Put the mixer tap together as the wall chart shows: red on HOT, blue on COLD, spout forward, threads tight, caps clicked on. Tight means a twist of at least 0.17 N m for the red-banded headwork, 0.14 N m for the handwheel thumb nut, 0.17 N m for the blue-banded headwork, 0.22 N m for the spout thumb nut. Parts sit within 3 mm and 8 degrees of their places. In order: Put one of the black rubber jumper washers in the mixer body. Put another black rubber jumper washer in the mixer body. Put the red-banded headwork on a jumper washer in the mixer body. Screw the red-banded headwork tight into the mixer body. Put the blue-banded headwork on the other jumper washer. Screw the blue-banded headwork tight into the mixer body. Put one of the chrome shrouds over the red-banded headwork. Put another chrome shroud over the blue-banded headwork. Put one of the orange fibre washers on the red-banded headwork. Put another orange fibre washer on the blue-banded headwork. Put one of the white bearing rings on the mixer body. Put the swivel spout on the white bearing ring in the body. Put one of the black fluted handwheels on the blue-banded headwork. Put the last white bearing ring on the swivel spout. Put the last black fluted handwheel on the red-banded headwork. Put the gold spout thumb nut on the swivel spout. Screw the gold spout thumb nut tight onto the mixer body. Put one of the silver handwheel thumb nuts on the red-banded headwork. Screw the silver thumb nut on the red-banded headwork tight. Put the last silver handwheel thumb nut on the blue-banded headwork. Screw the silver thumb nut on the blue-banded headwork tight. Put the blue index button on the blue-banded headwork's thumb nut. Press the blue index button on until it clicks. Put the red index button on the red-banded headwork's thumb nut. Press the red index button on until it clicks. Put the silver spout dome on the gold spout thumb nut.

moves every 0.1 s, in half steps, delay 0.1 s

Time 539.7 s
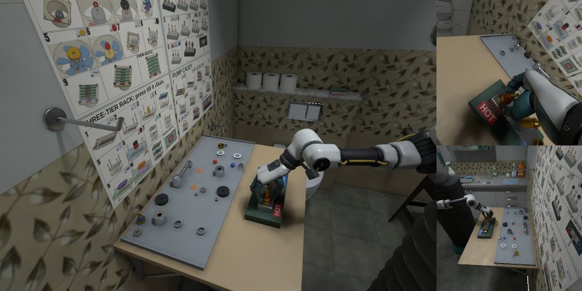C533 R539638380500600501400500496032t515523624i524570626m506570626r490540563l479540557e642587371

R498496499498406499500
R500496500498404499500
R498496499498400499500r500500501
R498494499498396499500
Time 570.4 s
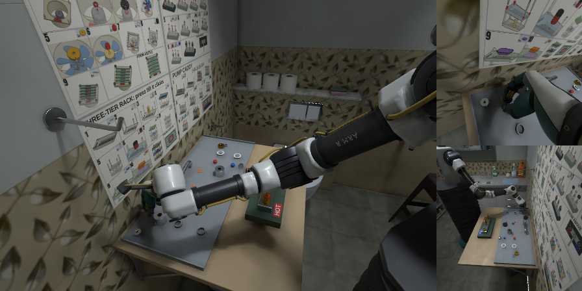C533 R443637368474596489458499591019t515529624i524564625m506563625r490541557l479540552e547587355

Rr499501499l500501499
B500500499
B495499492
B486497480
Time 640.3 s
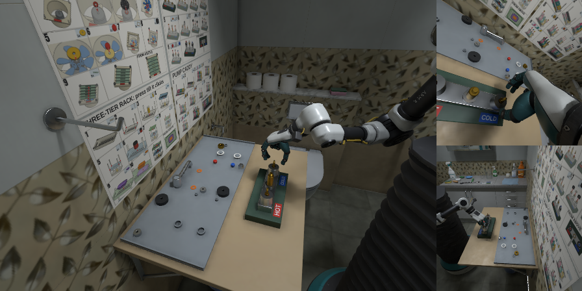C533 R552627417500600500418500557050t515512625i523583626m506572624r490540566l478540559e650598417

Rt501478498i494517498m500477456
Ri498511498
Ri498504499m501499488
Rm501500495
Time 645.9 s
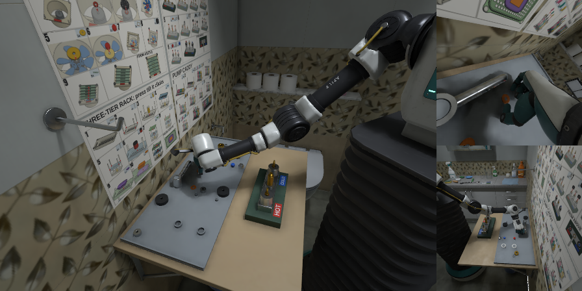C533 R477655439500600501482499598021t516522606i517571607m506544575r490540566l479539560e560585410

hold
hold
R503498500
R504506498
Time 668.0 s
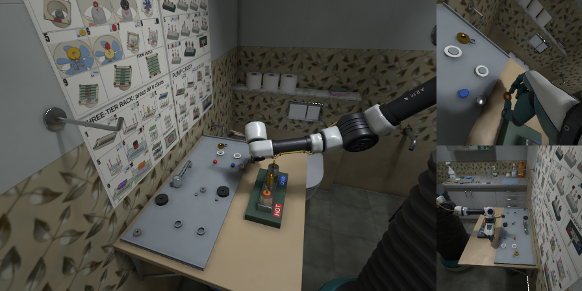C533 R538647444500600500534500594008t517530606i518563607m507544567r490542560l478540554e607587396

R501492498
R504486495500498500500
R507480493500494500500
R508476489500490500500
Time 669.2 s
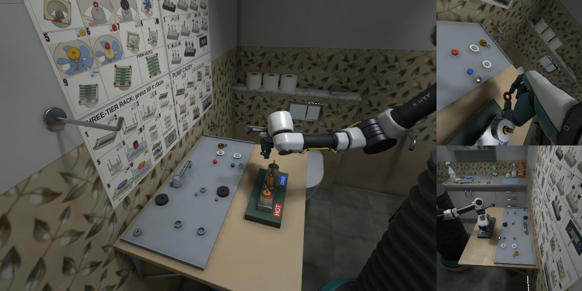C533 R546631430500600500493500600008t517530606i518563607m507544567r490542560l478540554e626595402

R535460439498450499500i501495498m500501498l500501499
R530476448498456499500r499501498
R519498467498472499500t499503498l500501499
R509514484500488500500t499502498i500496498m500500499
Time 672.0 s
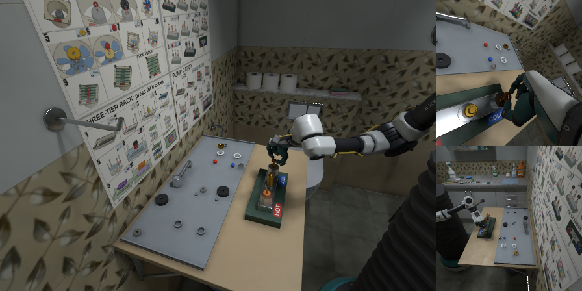C533 R554631418500600500458500591008t517530607i518563608m507544567r490541560l479540554e643598403

R501508498
R501514498
R500516497
R500514497
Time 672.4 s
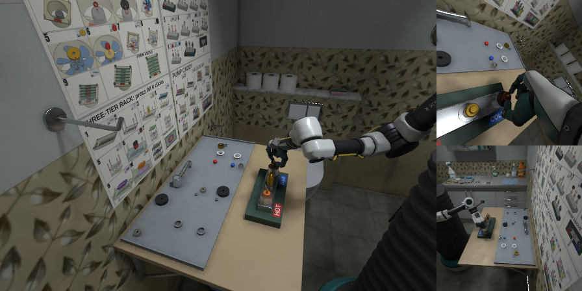C533 R554633418500600500458500591008t517530607i518562608m507544567r490541560l479540554e644599402

R500510497
hold
hold
hold
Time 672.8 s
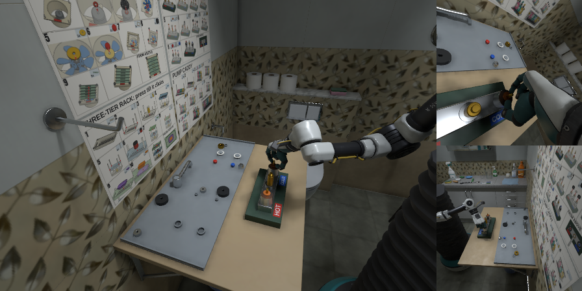C533 R554635418500600500458500591008t517530606i518562608m507544567r490541560l479540554e644599401

Ri500499499
Rt499500500i500500501
Rt500498500i500502500
Rt500495500i500504500
Rt500493501i499507499m500500502r500500502l500500501
Rt500496500i499505500m500500504r500499503l500500502
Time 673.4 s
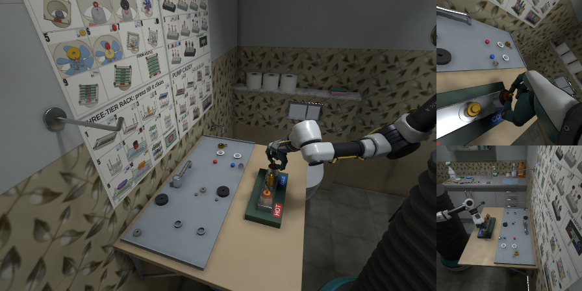C533 R554636418500600500458500591013t517527606i518565608m507544567r490541560l479540554e644599401

Rm500500505r500499504
Rm500500504r500499503l500500502
R501490498m500500503
R501476498r500500502l500500502
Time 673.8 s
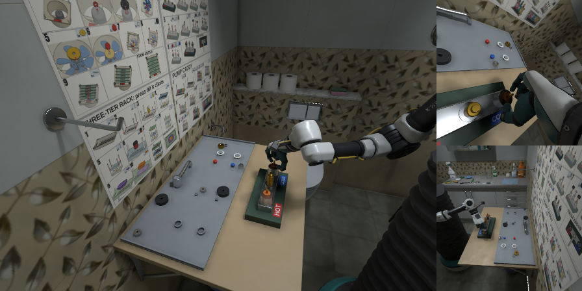C533 R554636418500600500458500591017t517524606i517569608m507544573r490540564l478540557e644599401

R501464498
R498460499
R498470499l501499501
R500484497
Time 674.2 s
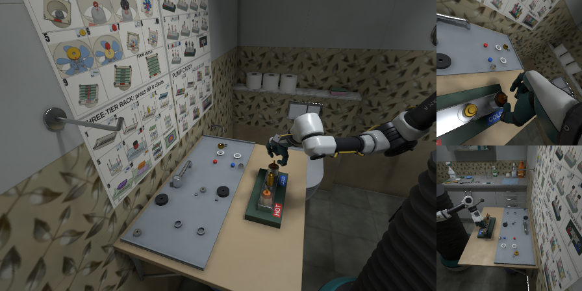C533 R554629418500600500458500591017t517524606i517569608m507544574r490540566l478540558e643598403

hold
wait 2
Rt500499501i500502502m499500501
Rt501494509i500509511m499501512
Rt501482516i502522517m498513534
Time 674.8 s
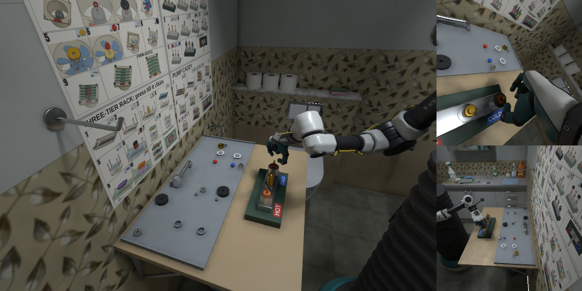C533 R554628418500600500458500591018t517524607i517569608m506544574r490540566l479539559e643598403

Rt501472516i502531514m499543548
Rt499471508i505526505m501557538
Ri506513499m502549517
Rt498492499i505504499
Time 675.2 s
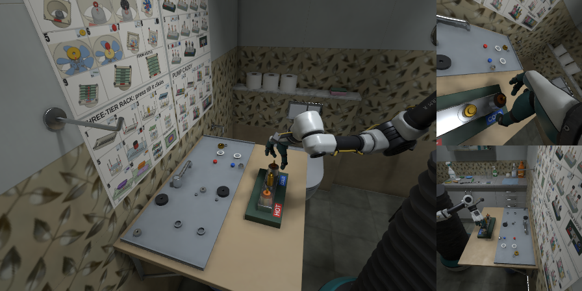C533 R554628418500600500458500591078t518497625i519602625m505579623r490540566l479539559e643598403

Rt498496499m500510499
Rm500504500
hold
hold
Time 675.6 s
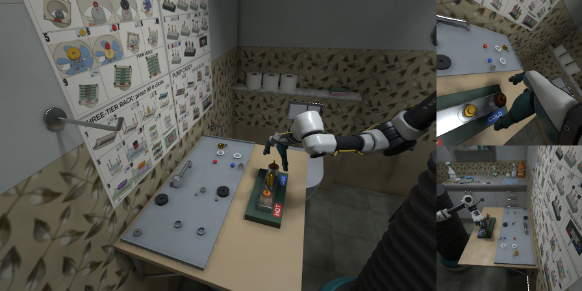C533 R554628418500600500458500591096t515488623i524606624m506606625r490540566l479539559e643598403

R499484502500498500500t500511501i500493501m500492500
R494470508500494500500i500488501m500488500
R477464528500484500500t500515501i500487501m500488500
R458470551500472500500t500512500i500489500m500488500
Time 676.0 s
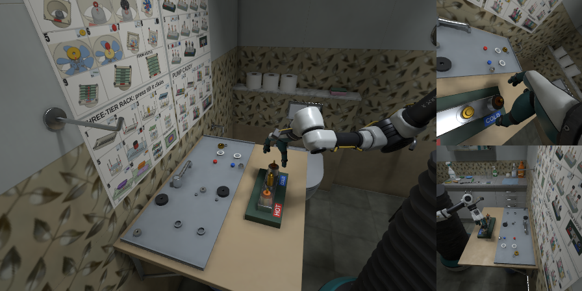C533 R553625419500600500455500589084t515498624i524596626m506597625r490540566l479539559e642597406

R443492575500462500500t500513500i500489500m500488500
R433514590500454500500t500512500i500489500m500488500
R429532592500452500500t500506500i500491500m500494500
R430540590499452502500t500504500i500495500m500495500
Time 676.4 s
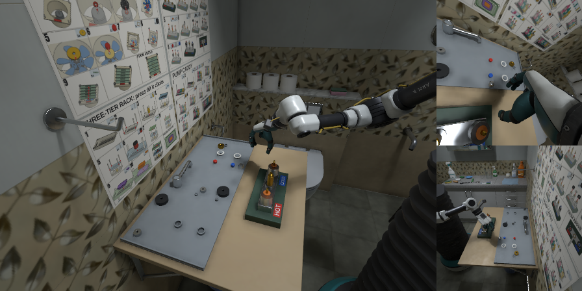C533 R540625436501600500431501572056t515512624i524583626m506583625r490540566l479539559e638584424

R433548585500454503500t500503500i500499500
R440550580500458503500t500501500i500499500
R447552570500464503500t500507499i500495499m500496499
R457550556500470503500t499500500i500499500m500499500
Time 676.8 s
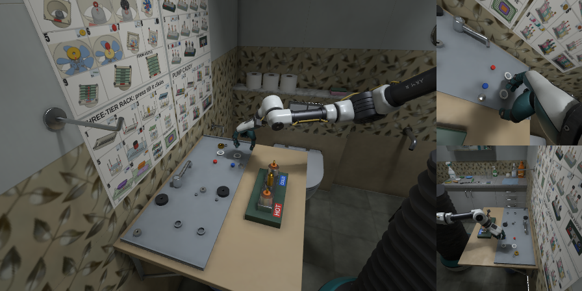C533 R526636455501600499411501546050t515515624i524580626m506580625r490540566l479539559e628580425

R473544534503480502500t500499500
R485536517503488502500
R496530502
R501520498
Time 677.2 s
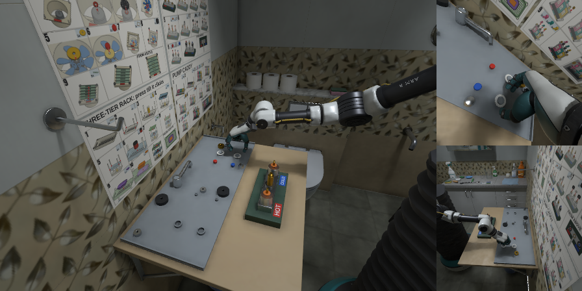C533 R520645462500600500406500534048t515515624i524579626m506579625r490540566l479539559e614578418

R504512495
R502508497
hold
R502498497
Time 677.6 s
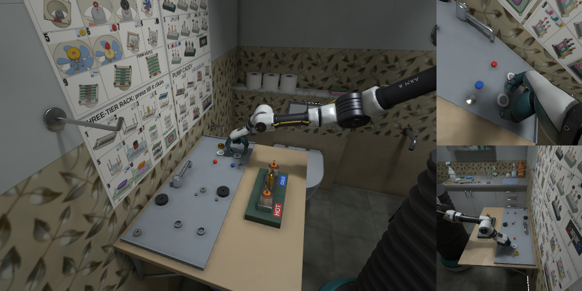C533 R520649462500600500406500534049t515515624i524579626m506579625r490540566l479539559e611578416

hold
hold
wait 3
R505494496
hold
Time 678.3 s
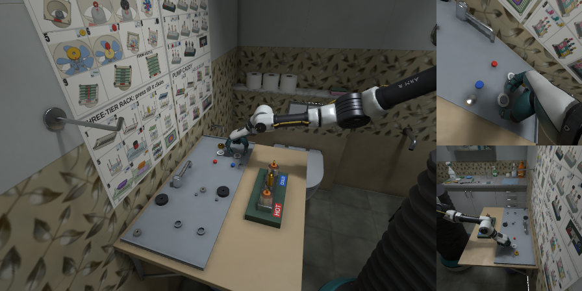C533 R520649462500600500406500534049t515515624i524579626m506579625r490540566l479539559e611579416

hold
hold
R503500500
R503506500
R501512498
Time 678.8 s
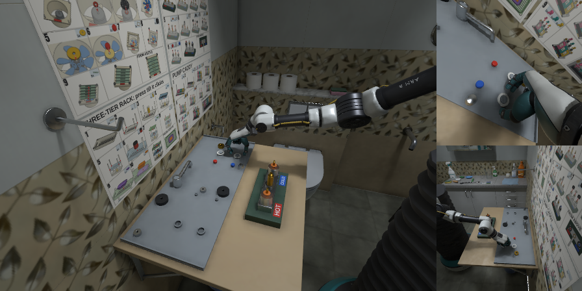C533 R521649462500600500406500534049t515515624i524579626m506579625r490540566l479539559e611579416

R501514498
R502512497
R504506495
hold
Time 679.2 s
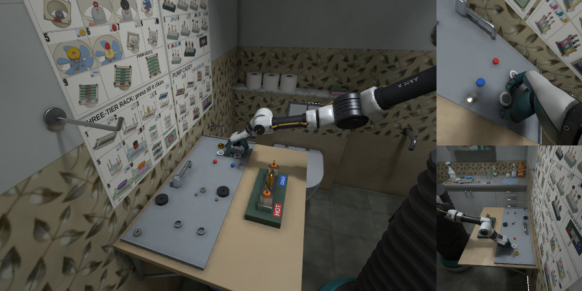C533 R521653462500600500406500534049t515515624i524579626m506579625r490540566l479539559e608578414

R504496498
hold
hold
Rt500505500i500495500m500495500
hold
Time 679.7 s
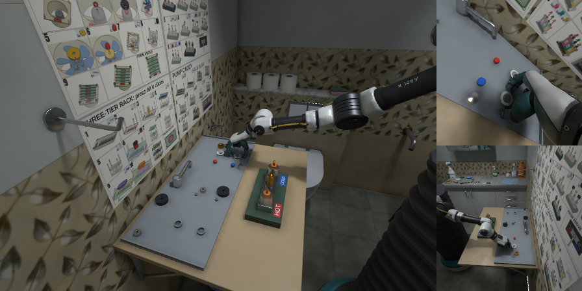C533 R521653462500600500406500534049t515515624i524579626m506579625r490540566l479539559e608578414

Ri500494500m500495500
Rt500504500i500494500m500495500
Ri500494500m500495500
Rt500504500i500494500m500495500
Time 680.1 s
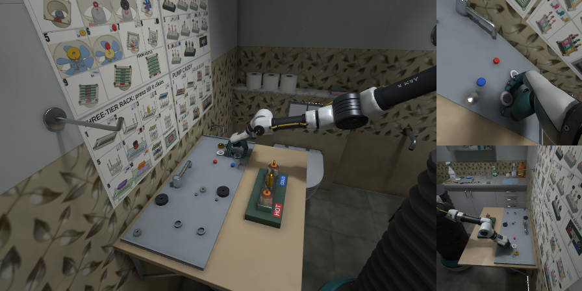C533 R520653462500600500406500534037t515521624i524573626m506572625r490540566l479539559e608578414

Rt500504500i500493500m500495500
Rt500504500i500493499m500495500
Rt499500500i499497499m500499500
Rt500507499i499496499m500498499
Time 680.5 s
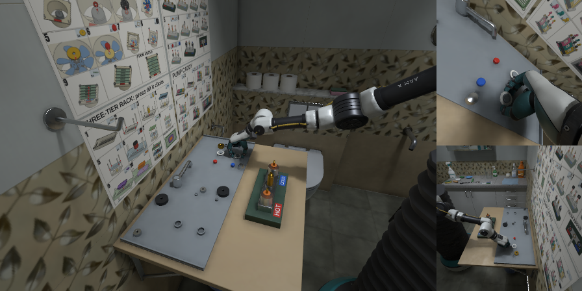C533 R520653462500600500406500534031t515522625i525568626m506567626r490540566l479539559e608578414

Rt501514497i499493498m500495498r500500497l500500498
Rt502519496i499491498m500492497
Ri499490497r500500497l501500497
Rt502518495i498489497m500491497r500500497
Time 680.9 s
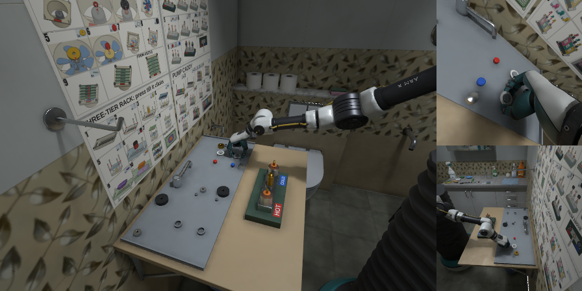C533 R521653462500600500406500534028t515524624i524568626m506567625r490540563l479539557e608578414

Rl501501498
Rt501516496i499491498r500500497l500500498
Ri499491498r500500497l500500498
hold
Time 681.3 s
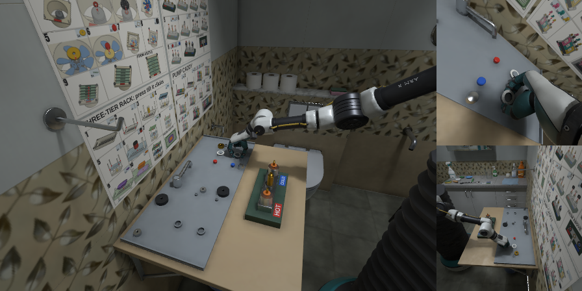C533 R521653462500600500406500534022t515527624i524565625m506563624r490540560l479540555e608578414

R502490497r500501497l500501498
R502484497
R502474494
R505466489t502512496i499492498m499493498r500501499l500501498
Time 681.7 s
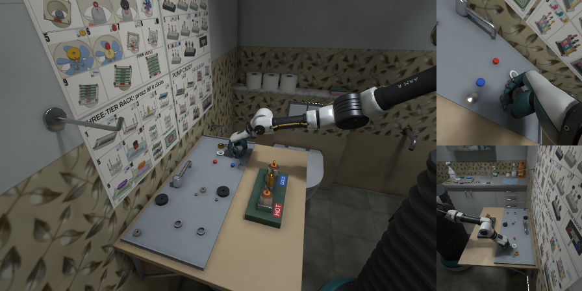C533 R521652462500600500406500534016t515531623i524563625m506562624r490541558l478541553e609578414

R511464478t502508498m500496499
R516464467t501503499i500497500m500497500r500502499l500501499
R522462456t500503500i500497500m500498500
R524460446t499493504i501502502m500500503r500498509l501497509
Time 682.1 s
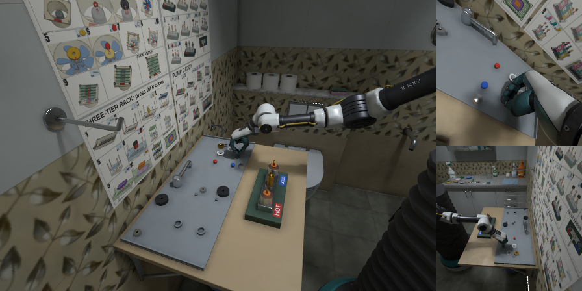C533 R523645457500600501406500534000t516542620i523555623m506556622r490542556l478542551e618581418

R522466446t499494504i501501502m500500503r500498510l501497509
R512478469t499496503i501500501m500499502
Rt499502501i500497500m500496500
Rt500504500i500496500m500495500
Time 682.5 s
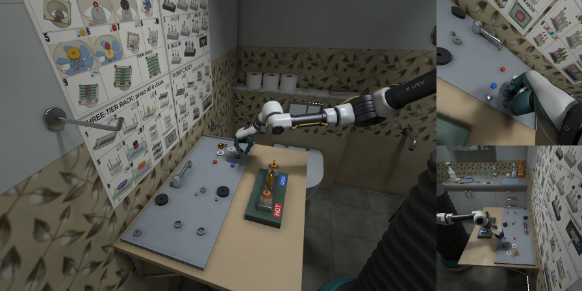C533 R526639449500600501406500534003t515537624i524555625m506555625r490540566l479539560e627582422

R501498498500500500500t500504500
Rt500501501i500501502m500497500
Rt499487503i500517504m499492491
Rt500474503i498536503m499486473
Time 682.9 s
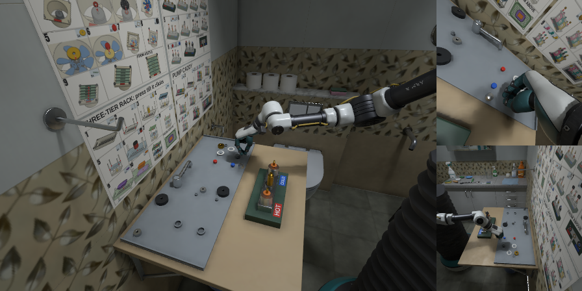C533 R526640449500600500406500534000t515540624i524553626m506551625r490540566l479539560e628582423

R501496498t500457500i494544499m500491457
Rt501465498i492535495m501500460
Rt500472496i493521495
Rt500485497
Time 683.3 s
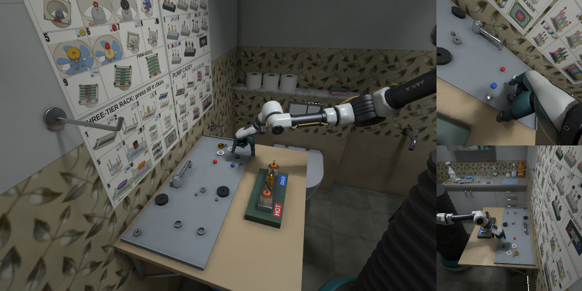C533 R526640449500600500406500534055t515499626i518598626m506541579r490540566l479539560e628582423

Rm500502498
hold
hold
B501498500
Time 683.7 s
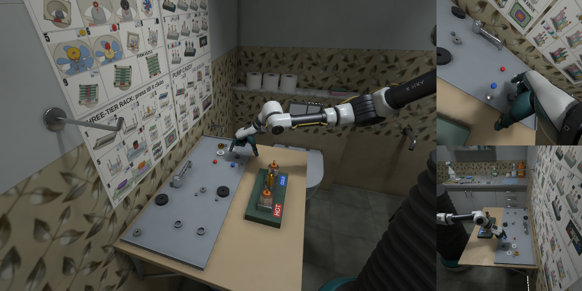C533 R526640449500600500406500534072t515488623i515606624m506544575r490540566l479539560e628582423

B505490500
B511476500
B517463499
B521455499
